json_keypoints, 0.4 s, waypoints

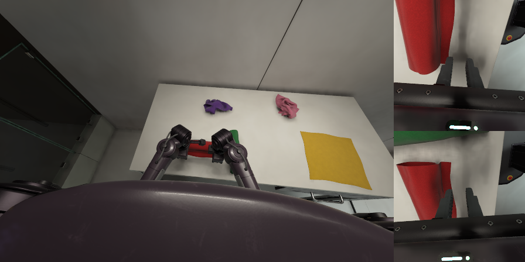R 362 -70 959, 0 0 -100, -100 2 0, 22. L 366 91 961, 0 0 -100, -100 3 0, 22. Base. Head 5 60. Camera 119 6 1639, 50 4 -87, 9 -100 0
{"right": {"points": [362.3, -70.6, 1078.7, 383.2, -70.5, 958.7, 341.4, -69.6, 958.7]}, "left": {"points": [366.0, 90.4, 1080.5, 345.2, 91.1, 960.5, 387.0, 90.0, 960.6]}, "base": [0.0, 0.0, 0.000], "head": [0.088, 1.046]}

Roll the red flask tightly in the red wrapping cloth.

{"right": {"points": [364.6, -71.4, 1086.0, 385.4, -71.5, 965.9, 343.5, -70.5, 966.0]}, "left": {"points": [368.8, 89.5, 1087.5, 347.7, 90.4, 967.6, 389.6, 89.3, 967.5]}, "base": [0.1, -0.1, 0.000], "head": [0.090, 1.045]}
